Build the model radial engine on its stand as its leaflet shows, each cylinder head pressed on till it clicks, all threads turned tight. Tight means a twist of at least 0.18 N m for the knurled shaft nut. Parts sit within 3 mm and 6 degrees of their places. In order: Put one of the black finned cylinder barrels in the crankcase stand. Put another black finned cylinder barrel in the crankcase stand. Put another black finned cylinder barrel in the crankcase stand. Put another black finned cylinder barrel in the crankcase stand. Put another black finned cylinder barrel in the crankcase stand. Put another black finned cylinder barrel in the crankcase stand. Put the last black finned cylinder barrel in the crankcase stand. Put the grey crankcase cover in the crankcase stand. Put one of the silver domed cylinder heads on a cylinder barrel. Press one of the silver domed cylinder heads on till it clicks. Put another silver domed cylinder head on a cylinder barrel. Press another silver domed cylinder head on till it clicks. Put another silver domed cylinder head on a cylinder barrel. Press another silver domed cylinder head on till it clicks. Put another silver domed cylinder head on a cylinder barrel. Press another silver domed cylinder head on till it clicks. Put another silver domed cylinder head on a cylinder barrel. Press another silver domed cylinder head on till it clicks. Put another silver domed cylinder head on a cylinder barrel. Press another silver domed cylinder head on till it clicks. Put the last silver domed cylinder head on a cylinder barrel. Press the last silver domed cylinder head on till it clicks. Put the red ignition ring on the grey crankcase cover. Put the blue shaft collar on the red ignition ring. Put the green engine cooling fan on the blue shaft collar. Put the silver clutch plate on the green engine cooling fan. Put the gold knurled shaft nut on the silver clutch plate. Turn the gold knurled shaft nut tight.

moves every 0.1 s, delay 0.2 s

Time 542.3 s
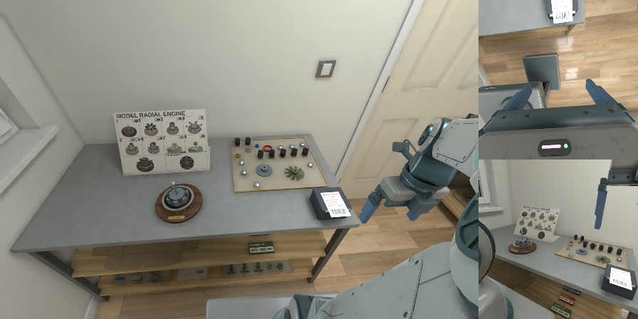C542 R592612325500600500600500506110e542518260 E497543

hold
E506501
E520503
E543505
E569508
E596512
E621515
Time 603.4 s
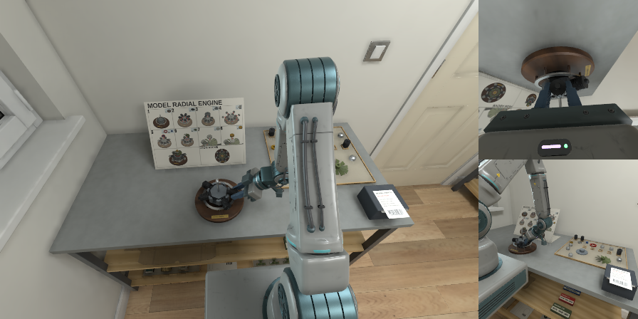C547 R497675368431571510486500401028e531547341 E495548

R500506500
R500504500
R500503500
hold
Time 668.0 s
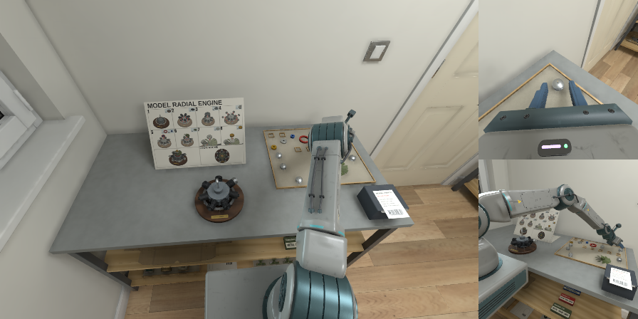C547 R635678462549559564579500439041e563598362 E495548

hold
R502505503
R505510507
R509516510
R509518512
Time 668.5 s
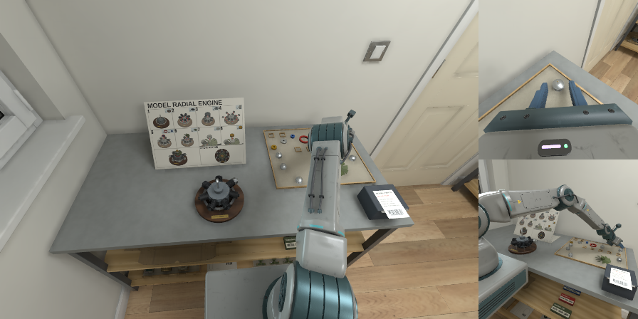C547 R636679463549559564579500439041e565601362 E495548

R507515510
R504510506
R502503503
hold
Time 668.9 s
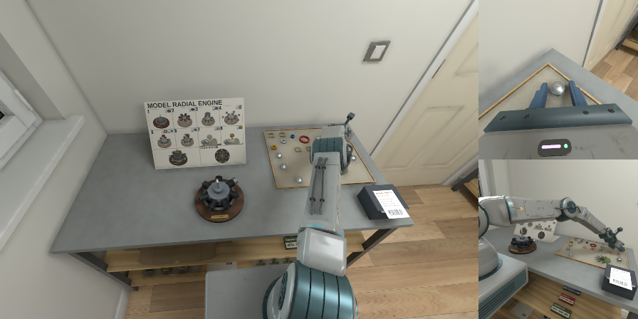C547 R639686467549559564579500439041e568614361 E495548

hold
R500499500500500499460
R500499500500500499460
R500500499500500500471
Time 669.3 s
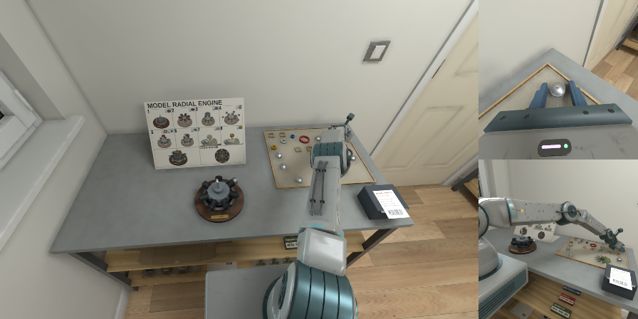C547 R639687468549559564579500439041e569615361 E495548

R500500500
hold
hold
hold
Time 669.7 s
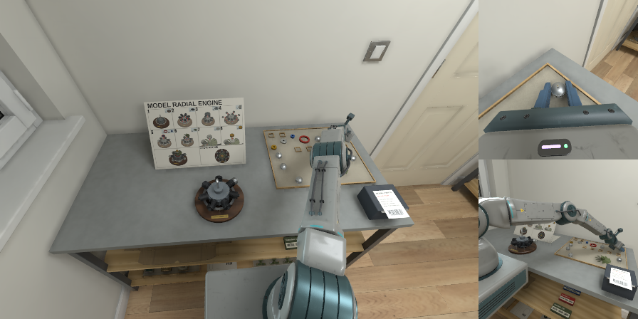C547 R639687468549559564579500439029e569615361 E495548

R500497500
R499493499
R494486497498499501500
R487479494495497503500
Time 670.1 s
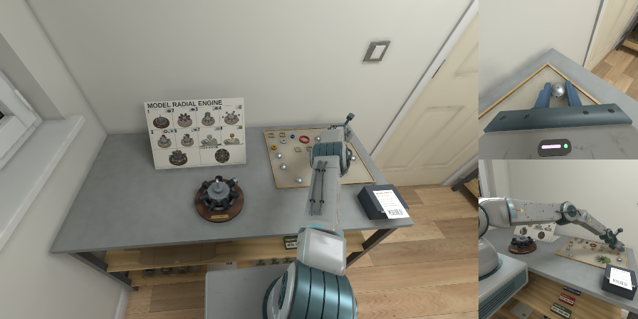C547 R639686468549559564579500439029e569615361 E495548

R472474488490495507500
R458475482485492510500
R446480478483491511500
R441488475483491511500
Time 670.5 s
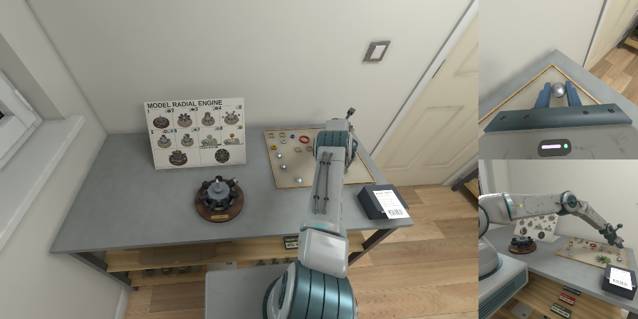C547 R634679465544565562582500442029e568600361 E495548

R437496474484492510500
R437500473484492508500
R437502472485492507500
R437502472485493507500
